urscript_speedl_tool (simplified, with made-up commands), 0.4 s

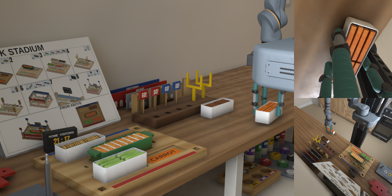R 392 424 1378, 0 100 0, 91 0 42, 68. Base. Camera 456, 0 27 96, 100 0 0

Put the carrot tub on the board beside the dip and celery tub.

speedl(in_tool([-0.045, -0.142, -0.073, 0.00, 0.00, 0.06]), a=5)
rq_move(125)
set_base([0.000, 0.000, 0.000])
